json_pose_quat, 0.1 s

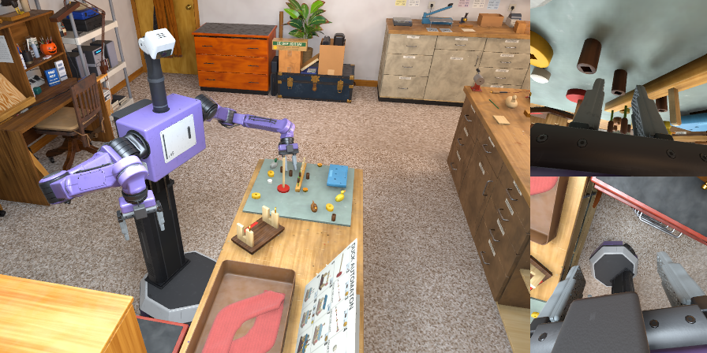R 418 -482 333, 0 0 -100, -57 -82 0, 94. L 432 436 51, 40 -44 -81, 74 68 0, 36. Base. Camera 1206 -1054 1130, -44 70 -56, 85 52 -1
{"right": {"position": [0.418, -0.482, 0.333], "rotation": [0.001, -0.955, 0.298, 0.000], "gripper": 0.094}, "left": {"position": [0.432, 0.436, 0.051], "rotation": [0.283, 0.383, 0.871, -0.126], "gripper": 0.036}, "base": [0.000, 0.000, 0.000]}

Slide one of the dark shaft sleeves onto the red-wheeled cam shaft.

{"left": {"position": [0.435, 0.433, 0.037], "rotation": [0.283, 0.382, 0.871, -0.125]}}
